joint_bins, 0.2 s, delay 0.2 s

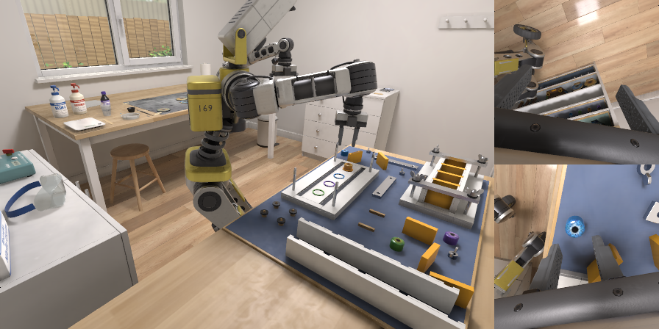R joints 103 18 -110 85 -75 76 -4, 475 -58 68, -1 -1 -100, 92 -40 -1, 40. L joints 114 81 -90 119 105 -109 -44, 330 350 200, 0 0 -100, 100 9 0, 110. Torso joints 371. Base. Camera -98 -997 452, 17 89 -42, 98 -18 1

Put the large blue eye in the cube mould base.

127 127 128 127 127 127 128 93 128 128 128 128 128 128 128 255 128 128 128 128
